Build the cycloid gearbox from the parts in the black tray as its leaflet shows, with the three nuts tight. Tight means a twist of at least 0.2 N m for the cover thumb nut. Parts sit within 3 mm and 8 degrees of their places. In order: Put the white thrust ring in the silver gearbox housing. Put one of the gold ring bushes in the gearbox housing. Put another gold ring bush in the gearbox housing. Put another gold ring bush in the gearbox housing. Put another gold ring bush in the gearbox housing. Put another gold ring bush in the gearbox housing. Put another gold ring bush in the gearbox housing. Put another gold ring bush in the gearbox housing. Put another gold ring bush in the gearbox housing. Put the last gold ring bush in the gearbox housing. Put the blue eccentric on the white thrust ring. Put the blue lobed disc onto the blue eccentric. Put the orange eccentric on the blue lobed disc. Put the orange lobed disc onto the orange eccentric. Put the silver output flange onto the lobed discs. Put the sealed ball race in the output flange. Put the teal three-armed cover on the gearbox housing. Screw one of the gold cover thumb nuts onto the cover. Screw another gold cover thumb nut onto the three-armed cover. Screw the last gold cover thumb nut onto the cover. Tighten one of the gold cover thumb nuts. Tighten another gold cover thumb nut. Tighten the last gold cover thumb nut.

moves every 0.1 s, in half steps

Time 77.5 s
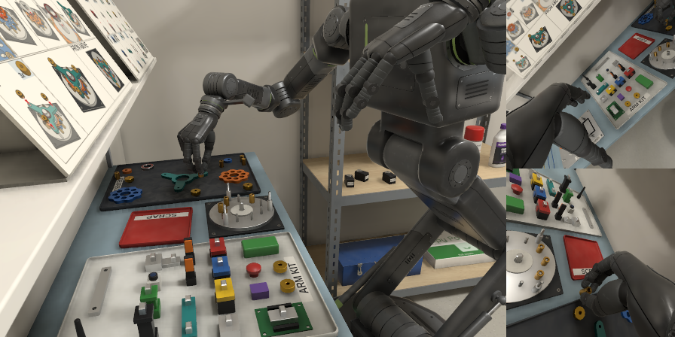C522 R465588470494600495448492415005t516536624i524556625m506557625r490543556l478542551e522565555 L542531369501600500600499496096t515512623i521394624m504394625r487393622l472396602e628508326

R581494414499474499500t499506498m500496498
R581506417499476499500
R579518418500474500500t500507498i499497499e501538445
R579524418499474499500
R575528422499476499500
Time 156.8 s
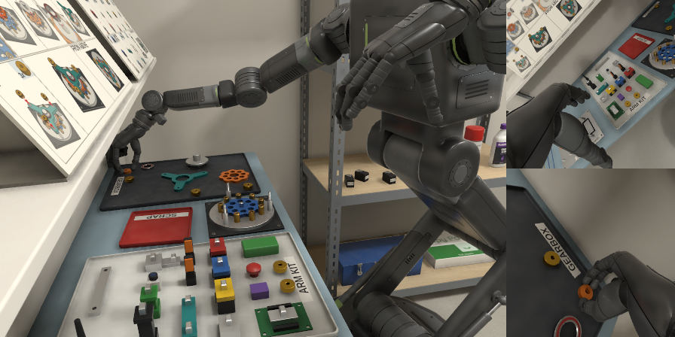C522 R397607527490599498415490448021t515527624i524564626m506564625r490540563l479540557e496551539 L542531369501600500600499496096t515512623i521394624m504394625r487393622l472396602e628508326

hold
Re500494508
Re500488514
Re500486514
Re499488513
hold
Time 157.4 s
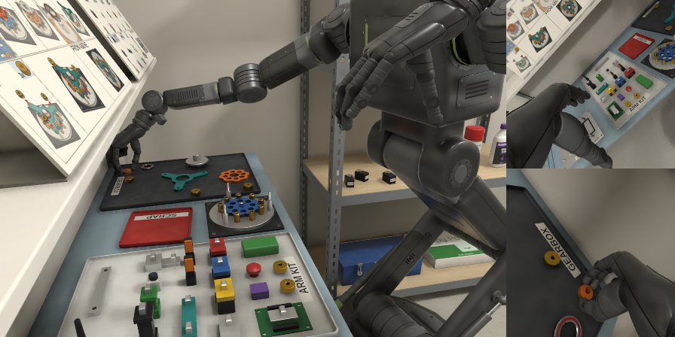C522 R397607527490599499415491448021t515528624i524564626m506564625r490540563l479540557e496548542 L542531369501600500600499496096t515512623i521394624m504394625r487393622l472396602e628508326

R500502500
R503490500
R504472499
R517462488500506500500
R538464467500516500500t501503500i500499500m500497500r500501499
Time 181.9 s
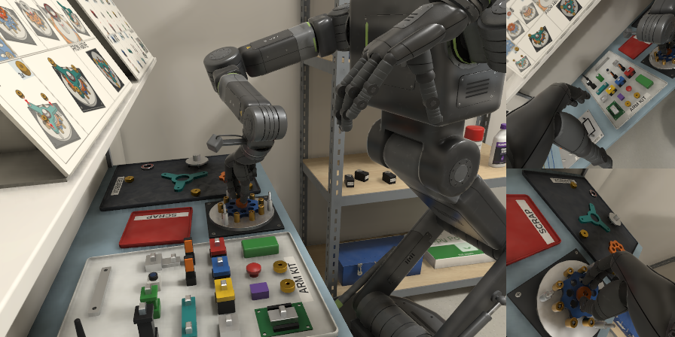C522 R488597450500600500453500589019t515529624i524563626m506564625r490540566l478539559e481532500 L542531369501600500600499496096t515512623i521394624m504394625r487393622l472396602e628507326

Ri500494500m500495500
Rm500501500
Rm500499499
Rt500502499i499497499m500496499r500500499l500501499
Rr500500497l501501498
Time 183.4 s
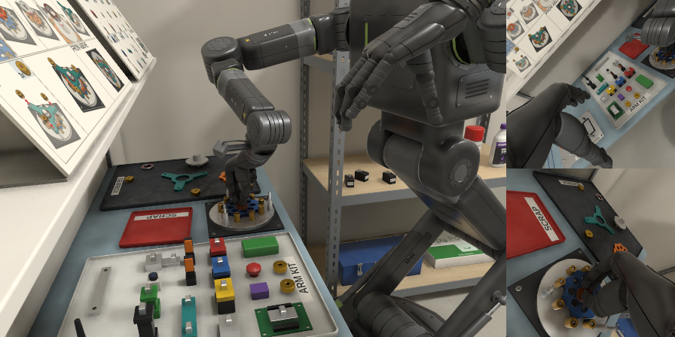C522 R488600450500600501447499585006t516537623i524556625m507561626r490541561l479540555e480526497 L542531369501600500600499496096t515512623i521394624m504394625r487393622l472396602e628507326

hold
hold
R501498499t500497501i500501500m500498499
R501494499t499487502i501511501m500508500r500500502l500499501
R501490499t499477502i500518501m500518500r500499503l500500502
R500484500t500476500i500523500m500522499r500499504l500500502
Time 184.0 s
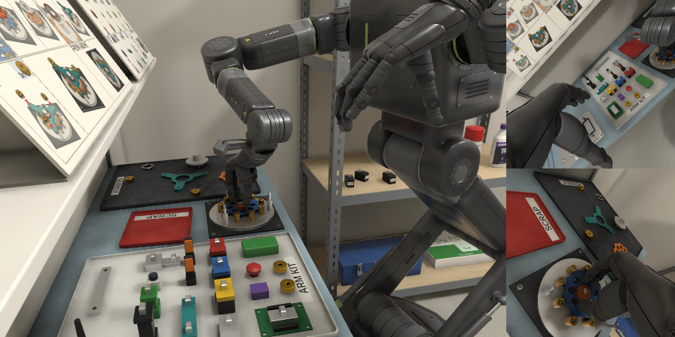C522 R488599450500600501447500585037t515520625i524571626m507574626r490540564l478540557e480525497 L542531369501600500600499497096t515512623i521394624m504394625r487393622l472396602e628507326

R500474503i499518499r500500502l500500502
R499468504i500510499r500500502
R499466504t500498500
R500470503l501500501
R500480500
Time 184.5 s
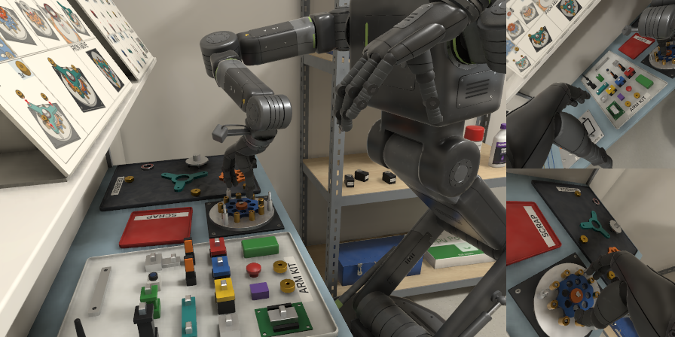C522 R488592450500600500447500585060t515509624i524584625m507585625r490540566l478540559e479522498 L542531369501600500600499496096t515512623i521394624m504394625r487393622l472396602e628507326

Rl500499501
Rl500499501
R500500503
hold
Rt500499500i499501500m500499500
Rt500495501i498506501m499489498
Rt500487500i495514500m498468479
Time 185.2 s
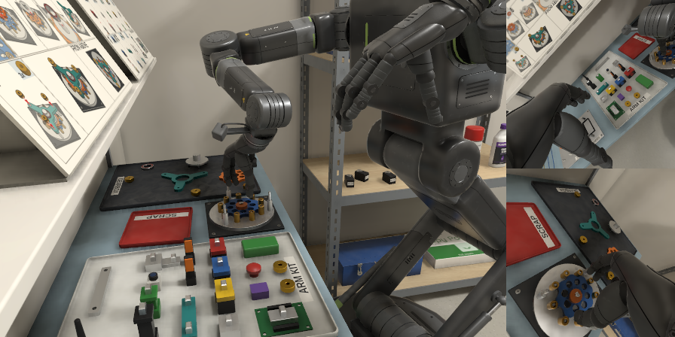C522 R488591450500600500447500585062t515506625i522589626m506576623r490540566l479539560e479522498 L542531369501600500600499496096t515512623i521394624m504394625r487393622l472396602e628507326

Rt500483499i494517499m499463461
Rt500485498i494514498m501476457
Rt500491498
hold
Rm500499496
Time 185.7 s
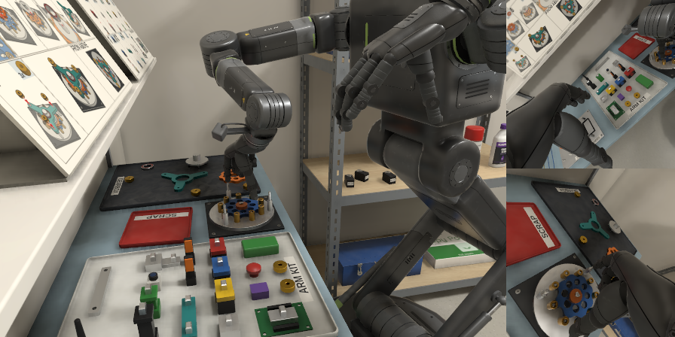C522 R488591450500600500447500585072t515488623i516606624m506544576r490540566l479539560e479522498 L542531369501600500600499496096t515512623i521394624m504394625r487393622l472396602e628507326

hold
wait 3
R495490520500498500500t500505502i499495502e495474514
R489484543500494500500e492450531
R481486571499492501500e491432555
R479494591500490500500t500501500e496446579
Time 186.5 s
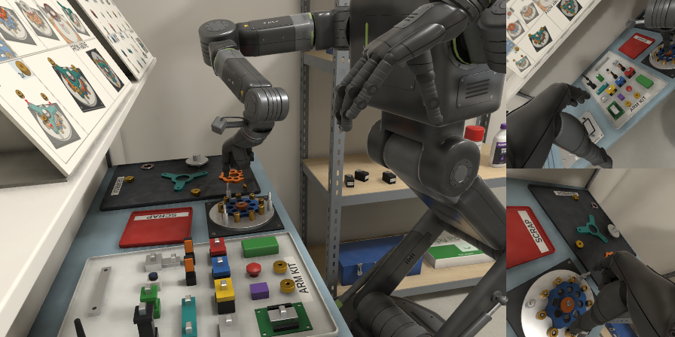C522 R487589455500600500445500583065t515492624i515601625m506543574r490540566l479539560e478513504 L542531369501600500600499496096t515512623i521394624m504394625r487393622l472396602e628507326

R479500602499490499500e503466598
R482500605499490499500e512482609
R487502605500490500500e520496614
R492508603500490500500
R497524600500490500500
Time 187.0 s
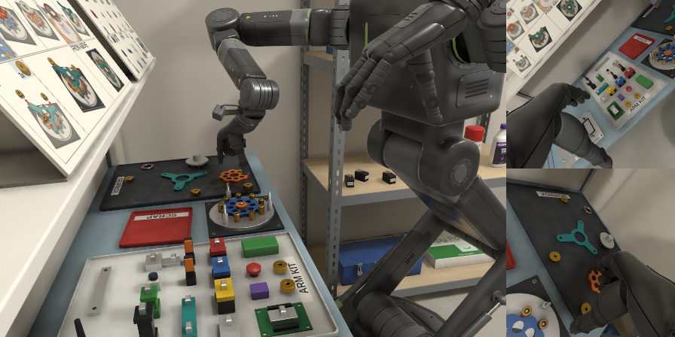C522 R482590483500600499437501577065t515492624i515601625m506543574r490540566l479539560e482509531 L542531369501600500600499496096t515512623i521394624m504394625r487393622l472396602e628507326

R501536596500490500500e541520601
R506542592500490500500e554540605
R508542589500490500500e565546605
R507534571e556532580
R505524552501496501500e543520556
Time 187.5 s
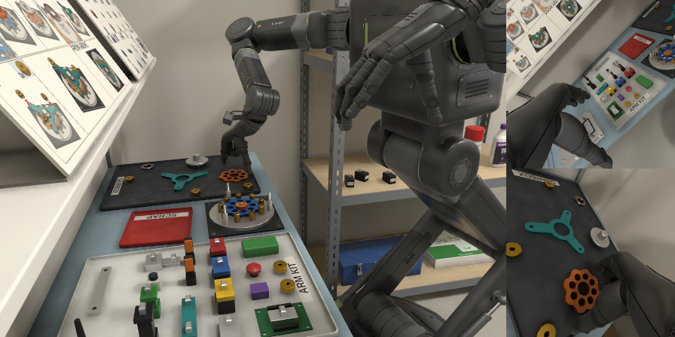C522 R484600505501600499431501572065t515492624i515601625m506543574r490540566l479539560e495517556 L542531369501600500600499496096t515512623i521394624m504394625r487393622l472396602e628507326

R500512525
R500504508500498500500
hold
hold
hold
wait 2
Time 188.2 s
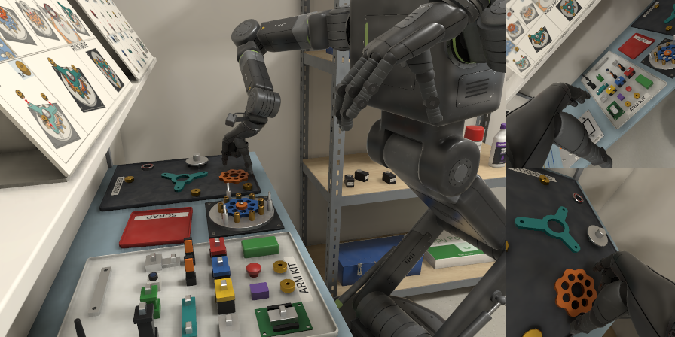C522 R484602509500600499430501571065t515492624i515601625m506543574r490540566l479539560e498518560 L542531369501600500600499496096t515512623i521394624m504394625r487393622l472396602e628507326

R499500499
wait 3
R499516499
R497534497501500501500
R497534500e496526490
R497520500e503522497
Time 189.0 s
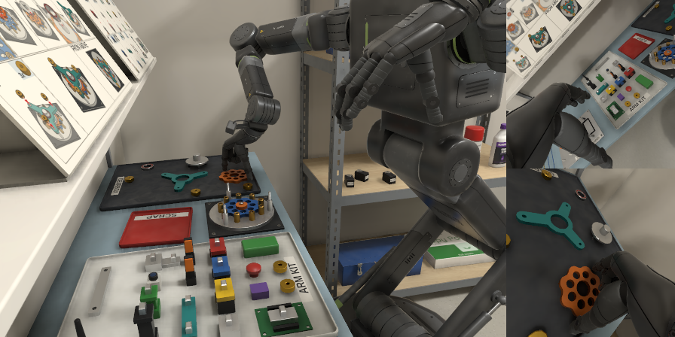C522 R483607508500600500430500571065t515492624i515601625m506543574r490540566l479539560e497521558 L542531369501600500600499496096t515512623i521394624m504394625r487393622l472396602e628507326

R499508501e504512501
Re501504499
hold
R500500500i501500500
hold
Rt500507500i500496500
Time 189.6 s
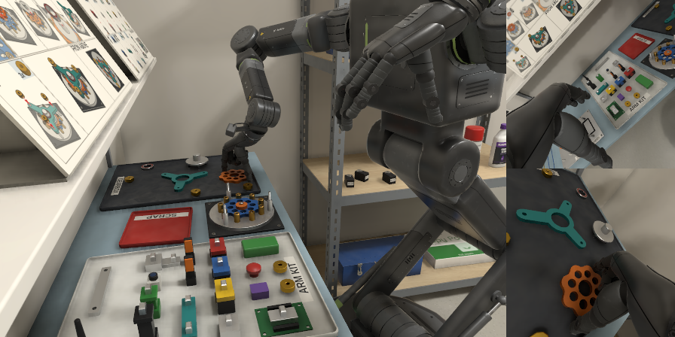C522 R483608508500600500430500571065t515492624i515601625m506543574r490540566l479539560e497522558 L542531369501600500600499496096t515512623i521394624m504394625r487393622l472396602e628507326

Rt500513500i500490500
Rt500503501i500497501
Rt500508501i500492501m500500498r500500498l500500499
Rt500511501i500487501m501500497r500500497l501500497
Rm501500497r500500497
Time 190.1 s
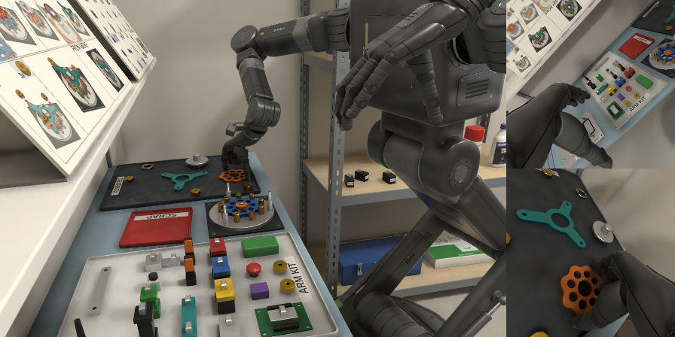C522 R483607508500600500430500571054t515500625i515594626m506543572r490540564l479539559e497522558 L542531369501600500600499496096t515512623i521394624m504394625r487393622l472396602e628507326

Ri501489501m500500497r500500497l501501497
Ri501490501m500500497r500500497
R500500500m500500497r500500497l500500498
R500494500m500500497r500500497l500500498
R499478499
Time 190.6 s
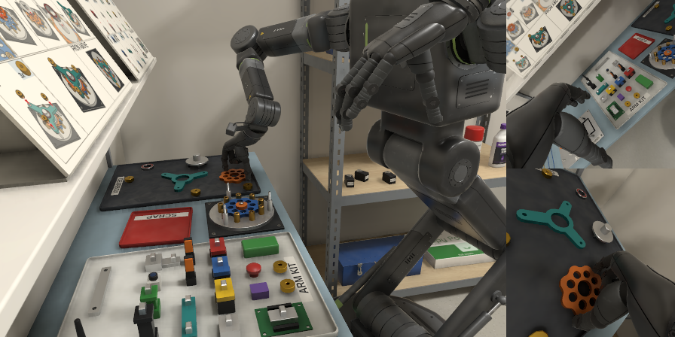C522 R483607508500600500430500571053t515500625i515594626m506543567r490540560l479540554e497522559 L542531369501600500600499496096t515512623i521394624m504394625r487393622l472396602e628507326

R497460492m500500497r500501497l500501498
R492450465500502500500
R486446434
R484446410500504500500m500501498r499501499l500501498
R486450403e443490412
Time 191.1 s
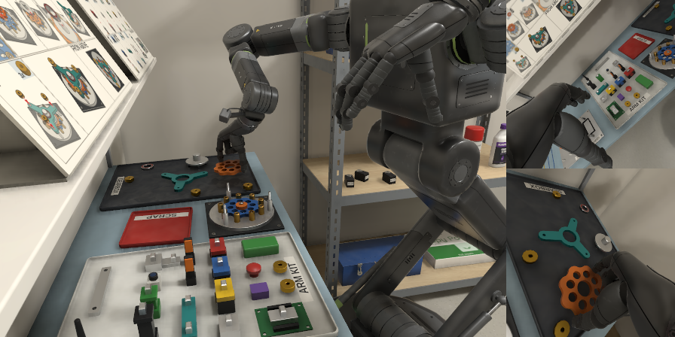C522 R481594494499600500431500573054t515500625i515594626m506544564r490541557l478541552e491520551 L542531369501600500600499496096t515512623i521394624m504394625r487393622l472396602e628507326

R491458400501504499500
R498466398m500501499r500501499
R511480397500502500500e462508390
R522492394499504499500e467492376
R530498395e474472366
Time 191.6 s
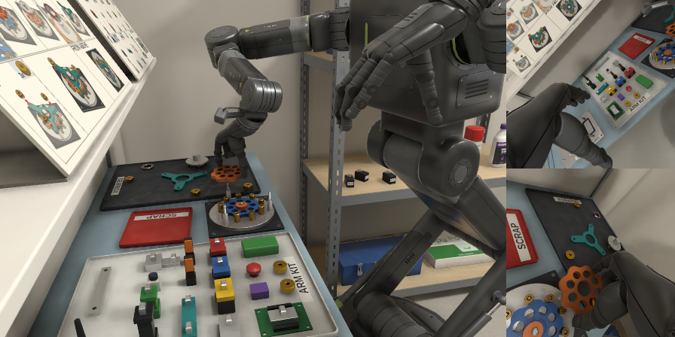C522 R483589468500600500433500575054t515500625i515594626m506545563r490542556l478541551e480520523 L542531369501600500600499496096t515512623i521394624m504394625r487393622l472396602e628507326

R534500399500504500500e484462362
R534514413e495484384
R530528432e504512412
R518540462
R507544487
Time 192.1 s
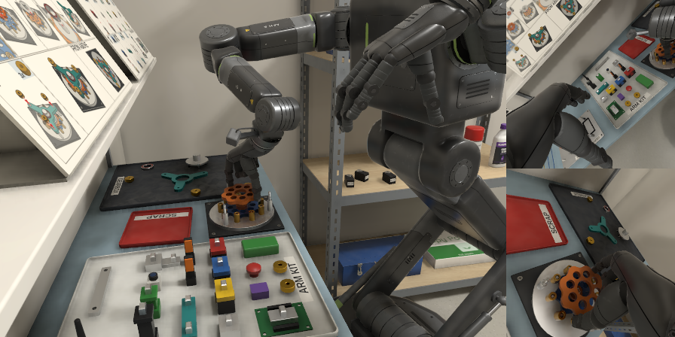C522 R490595450500600501434499576054t515500625i515594626m506545563r490542556l478541551e479518497 L542531369501600500600499496096t515512623i521394624m504394625r487393622l472396602e628507326

R500528500
hold
hold
hold
hold
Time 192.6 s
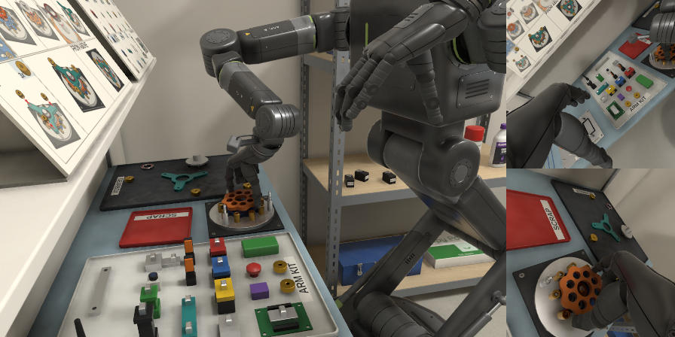C522 R490598450500600500434500575054t515500625i515594626m506545563r490542556l478541551e479521497 L542531369501600500600499496096t515512623i521394624m504394625r487393622l472396602e628507326

R500498503
hold
R500498503
R500498503
hold
Rt501510501r500501500
hold
R500500503494502503500
R504502504486504512500e502532524
R506504506485504513500e508556535
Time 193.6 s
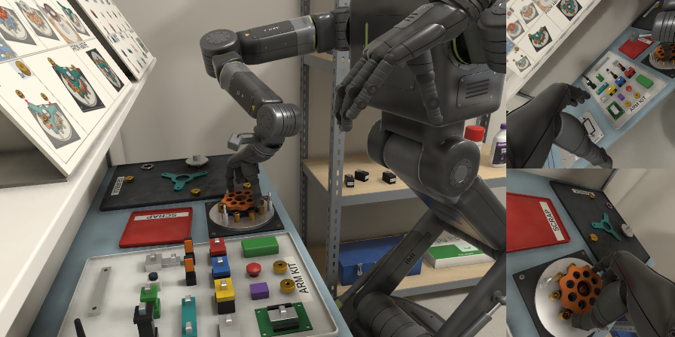C522 R490598450497600496435501576054t515500625i515594626m506545562r490543556l478541551e479523499 L542531369501600500600499496096t515512623i521394624m504394625r487393622l472396602e628507326

R503508506e507546524
R499510504
R499510501
R500510500
R500510500
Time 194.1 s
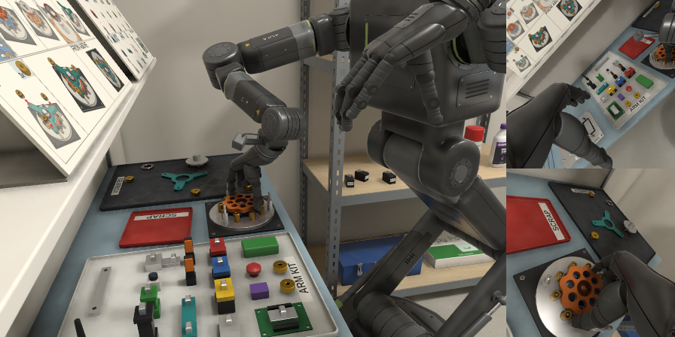C522 R490600451494600493436502577054t515500625i515594626m506545562r490543556l478541551e480529502 L542531369501600500600499496096t515512623i521394624m504394625r487393622l472396602e628507326

R500510503
R500510503
R500508503
hold
R499498501
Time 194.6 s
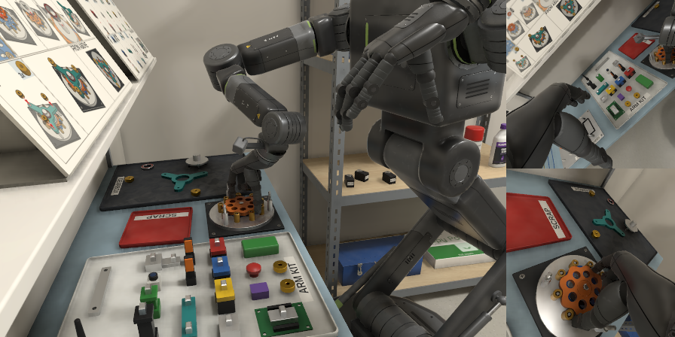C522 R490602451493600493436501577054t515500625i515594626m506545563r490543556l478541551e481530502 L542531369501600500600499496096t515512623i521394624m504394625r487393622l472396602e628507326

hold
hold
hold
hold
R501500501
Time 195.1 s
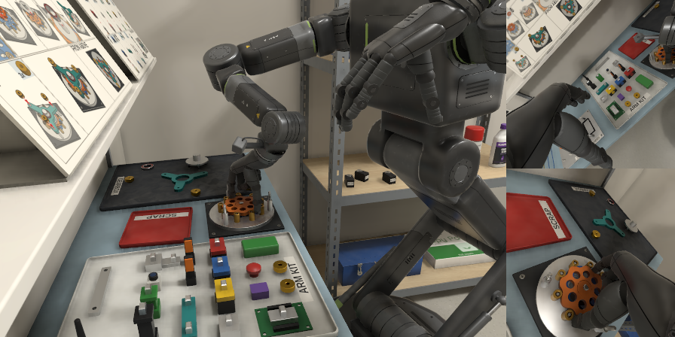C522 R490602451494600493436501577054t515500625i515594626m506545562r490543556l478541551e481530502 L542531369501600500600499496096t515512623i521394624m504394625r487393622l472396602e628507326

hold
Rt500505501i500495501
R501498501t500499500i500499500
R500496503i500501500
R499494501t500499500i500502500
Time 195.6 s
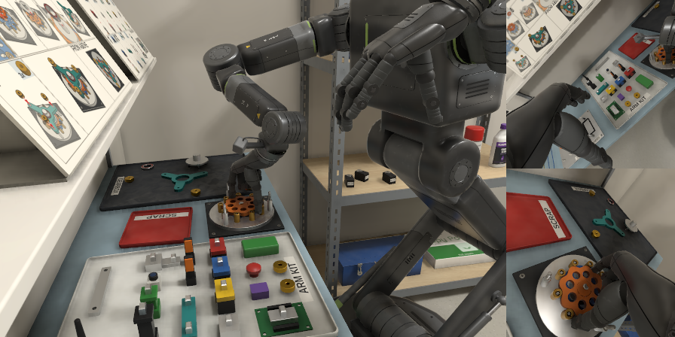C522 R490602451494600493436501577056t515498625i515595626m506545562r490543556l478541551e481530502 L542531369501600500600499496096t515512623i521394624m504394625r487393622l472396602e628507326

R499482501t500498500i500502500
R499464501
R500452503i500501500m500499504r500499502l500499502
R500450503t500499500i500502500m500499506r500500504l501498505
R501460501m500500506r500499504
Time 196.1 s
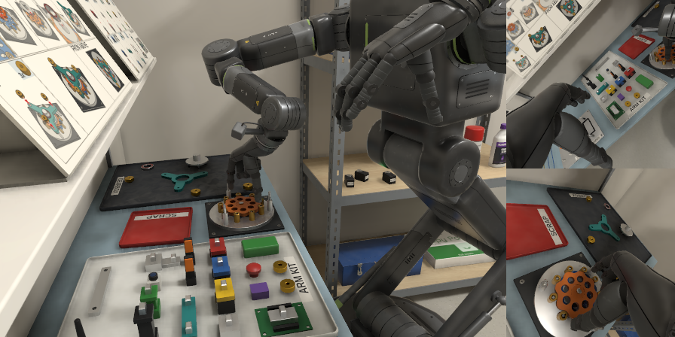C522 R490593451494600493436502577060t515496625i515598626m506544566r490542558l478540553e480527503 L542531369501600500600499496096t515512623i521394624m504394625r487393622l472396602e628507326

R499478501t500499500m500500506r500497504l501499506
Rm500499505r500498504
Rm500499504r500499505
Rr500500502
Rr500500501
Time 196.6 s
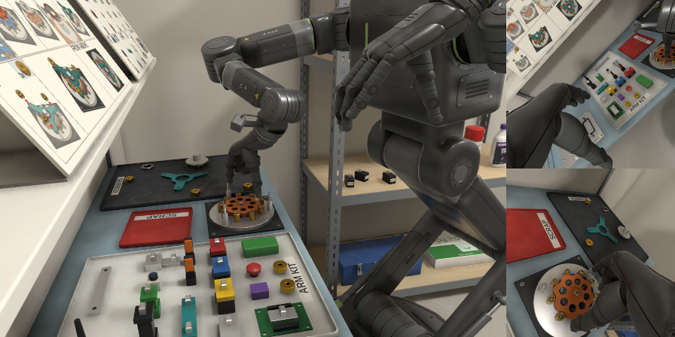C522 R490591451494600493436502577061t515495625i515599626m506543574r490540565l479539559e479525503 L542531369501600500600499496096t515512623i521394624m504394625r487393622l472396602e628507326

Rt500499500i501501500m500500505
Rt500497500i504504500m499505523
Rt500495499i507506499m498528544r500500501
Rt500494498i507505499m498552542
Rm499551524
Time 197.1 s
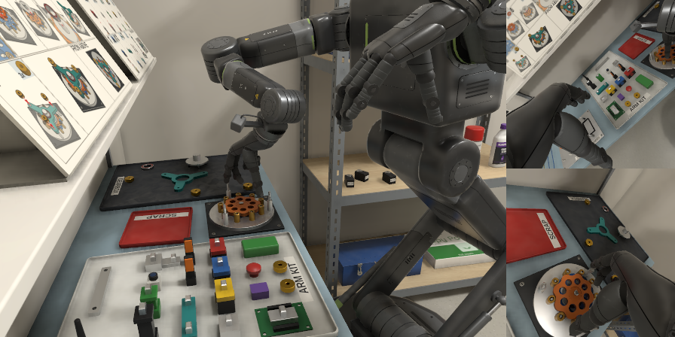C522 R490591451494600493436502577089t515489623i523605625m504582624r490540566l479539559e479525503 L542531369501600500600499496096t515512623i521394624m504394625r487393622l472396602e628507326

Rm503535506
Rt500499500m502516500
hold
hold
R490492521500498500500t500508502i500498501m500497500e493464516
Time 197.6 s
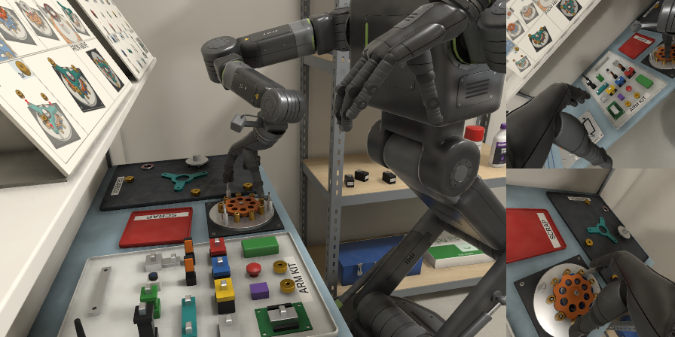C522 R490591451494600493436502577096t515488623i523605624m506606625r490540566l479539559e480525503 L542531369501600500600499496096t515512623i521394624m504394625r487393622l472396602e628507326

R480484547501494499500t500512501i500493501m500491500e491446541
R463486576501490499500t500512501i500488501m500488500e496450579
R458496595501488499500t500511500i500491500m500488500e504466607
R452498604501488499500t500511500i500495498m500488500e516470619
R451500605504486499500t500512500i501493499m500488500e526476625
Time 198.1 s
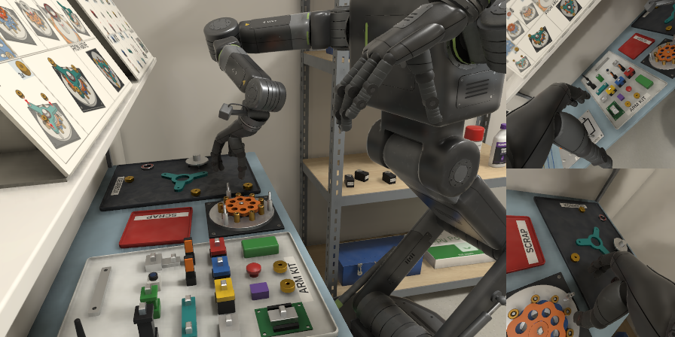C522 R480589472496600494429501570067t515507625i523591625m506588625r490540566l479539559e480515524 L542531369501600500600499496096t515512623i521394624m504394625r487393622l472396602e628507326

R452502604504486499500t500512500i501490500m500488500e539486624
R452504604504486499500t500511500i500488500m500488500
R451506605503486500500t500509500i500488500m500490500
R449506604503486500500t500502500i500490500m500495500
R451508605501488499500t500502500i500495500m500497500
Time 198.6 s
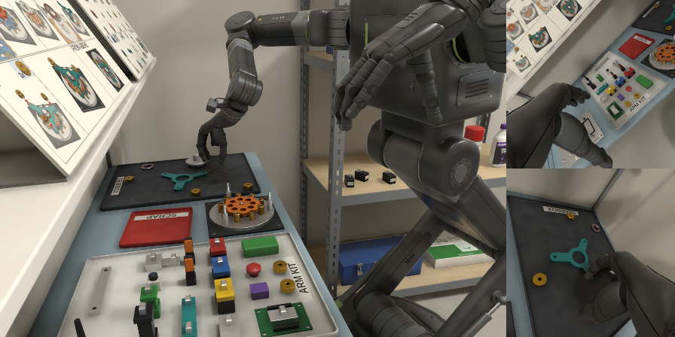C522 R468591499498600496421501561038t515520625i524573626m506573625r490540566l479539559e493511554 L542531369501600500600499496096t515512623i521394624m504394625r487393622l472396602e628507326

R452508604503488497500i500499500e575490589
R451508603504486499500t500507499i499498499m500496499r500501498l500500499
R451508600503486500500t500501500i500498500m500499500r500500501l500500501
R451508603503486500500i500499500m500501500r500500501l500500501
R453508600503488500500t500498500
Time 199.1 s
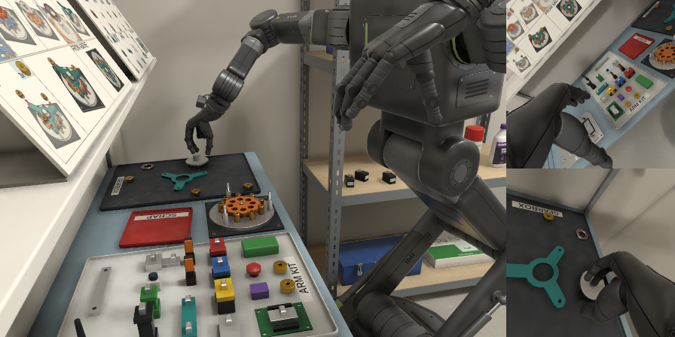C522 R457593522500600498415501552033t515523624i524571625m506571625r490540566l479539560e512511574 L542531369501600500600499496096t515512623i521394624m504394625r487393622l472396602e628507326

R463514578503490500500
R475518551503494500500
R488512524
R494504509
R500498500500500500500
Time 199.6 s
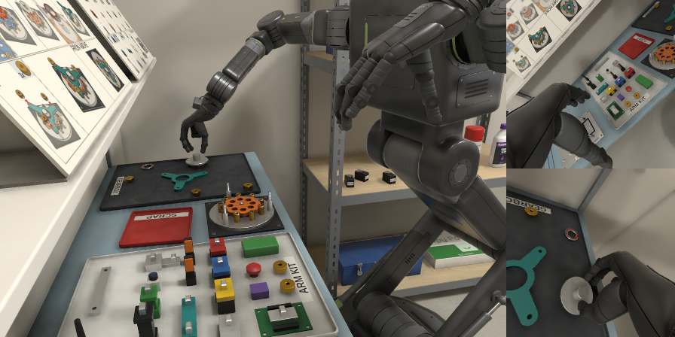C522 R451596535500600500412500548034t515522624i524571625m506572625r490540566l479539560e518512578 L542531369501600500600499496096t515512623i521394624m504394625r487393622l472396602e628507326

hold
R499498499
hold
R499500499
hold
hold
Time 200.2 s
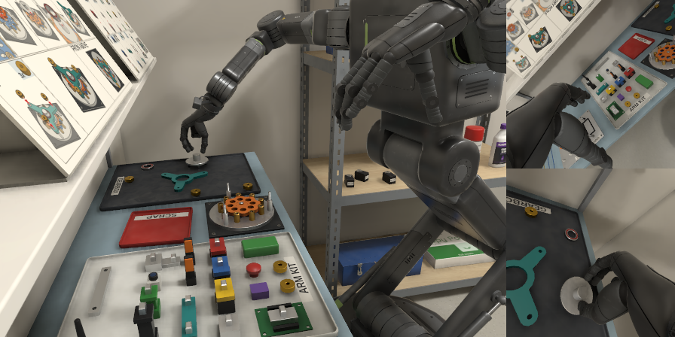C522 R451596535500600500412500548034t515522624i524571625m506572625r490540566l479539560e518512578 L542531369501600500600499496096t515512623i521394624m504394625r487393622l472396602e628507326

R501500496
R500500494
hold
hold
hold
R499512501
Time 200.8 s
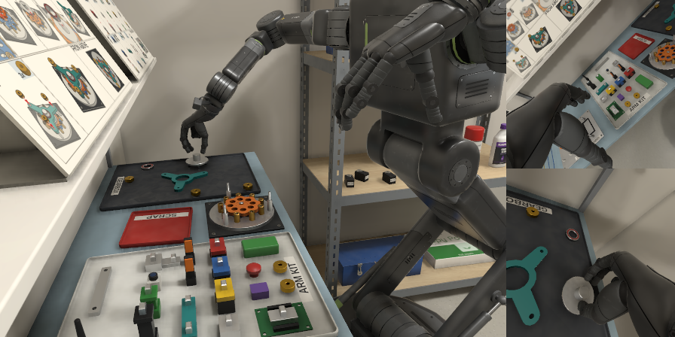C522 R451596534500600500412500548034t515522624i524571625m506572625r490540566l479539560e518512577 L542531369501600500600499496096t515512623i521394624m504394625r487393622l472396602e628507326

R497524503500498500500
R497530503
R497524500
R499514499
hold
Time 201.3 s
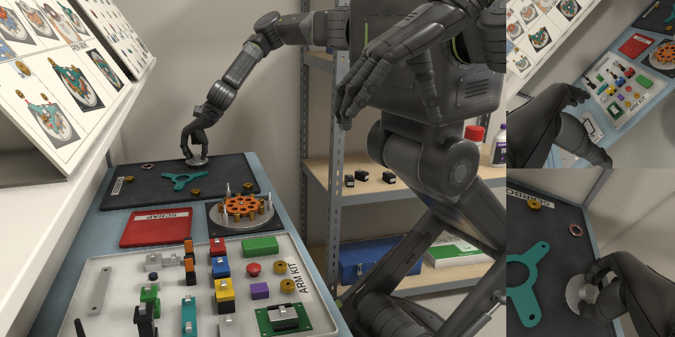C522 R451602535500600500412500547034t515522624i524571625m506572625r490540566l479539560e515513576 L542531369501600500600499496096t515512623i521394624m504394625r487393622l472396602e628507326

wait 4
R497498500
hold
hold
R500498500
hold
hold
Rt500505500i500495500m500495500
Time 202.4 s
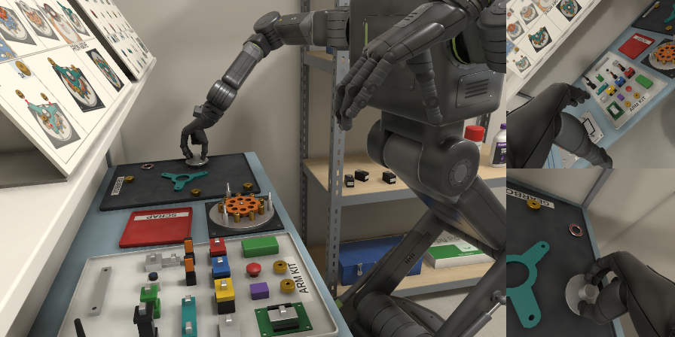C522 R451602535500600500412500547034t515522624i524571625m506572625r490540566l479539560e515513576 L542531369501600500600499496096t515512623i521394624m504394625r487393622l472396602e628507326

Rt500511500i500489500m500489500
Rt500512500i500488500m500488500
Rt500502500i500499500m500499500
Rt501504498i499500499m500501499r500500498l500500498
Rt501510496i499498498m500498497r500500497
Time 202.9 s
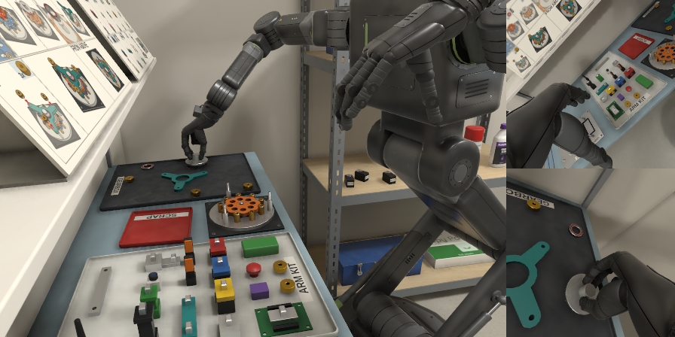C522 R451602535500600500412500547020t515530624i524564626m506564625r490540566l479539559e516513576 L542531369501600500600499496096t515512623i521394624m504394625r487393622l472396602e628507326

Rt501511496i499495498m500496497r500500497l501500497
Rt501511497i499492498m500493498r500500497
Rr500500497l501501497
Rr500500497
R500488497i499494498m500495498r500500497l500500498
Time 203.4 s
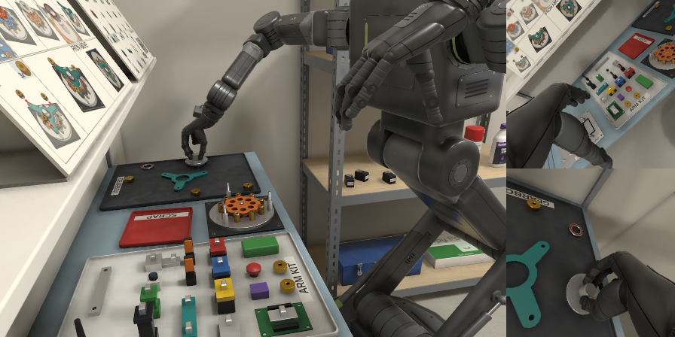C522 R451602535500600500412500547017t515531624i524563625m506563625r490540561l479540555e515513576 L542531369501600500600499496096t515512623i521394624m504394625r487393622l472396602e628507326

R501470496t501512497r500500497l500500498
R508458480501494501500
R520462453500482500500r499501498l500501498
R531468427500470500500
R538474412501464499500
